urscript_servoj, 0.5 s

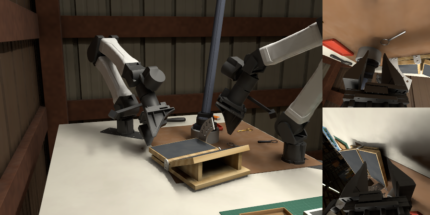R joints 67 -44 162 18 97 -79, 214 -104 55, 39 58 -71, -44 -56 -70, 55. L joints 111 -29 143 39 103 30, -1 94 51, 6 -48 -87, 98 20 -4, 40. Camera 1020 347 371, -87 -44 -23, -45 89 -1
servoj([1.1666, -0.7676, 2.8227, 0.3191, 1.6963, -1.3826]) # right
rq_move(68) # right
servoj([1.9384, -0.5024, 2.5006, 0.6875, 1.8020, 0.5256]) # left
rq_move(119) # left

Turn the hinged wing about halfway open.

servoj([1.2175, -0.6718, 2.8643, 0.1654, 1.7136, -1.4042]) # right
rq_move(66) # right
servoj([1.9213, -0.4949, 2.5186, 0.6613, 1.8017, 0.4952]) # left
